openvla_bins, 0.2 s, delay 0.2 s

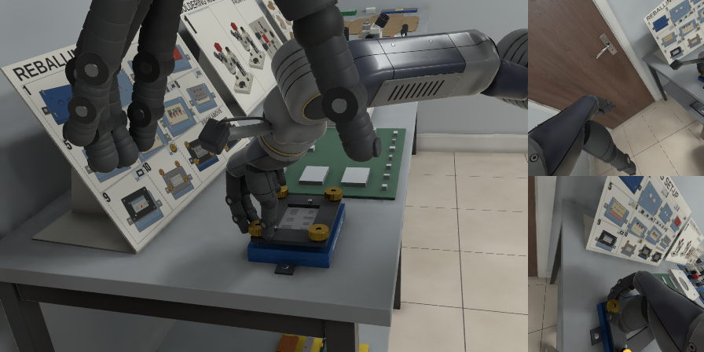R -8 63 693, 10 91 41, -55 -30 78, 17, tips 13 30 125, 27 60 125, 8 62 125, -10 43 56, -22 42 51. L -12 -20 262, 10 91 41, 95 3 -30, 96, tips 15 12 123, 21 -106 124, 4 -106 125, -13 -107 122, -28 -104 102. Base. Camera 390, -9 -91 -41

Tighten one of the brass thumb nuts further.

128 128 128 128 128 128 89 129 124 128 127 132 128 127 133 128 128 127 131 128 127 131 128 128 128 128 128 128 255 128 128 128 128 128 128 128 128 128 128 128 128 128 128 128 128 128 128
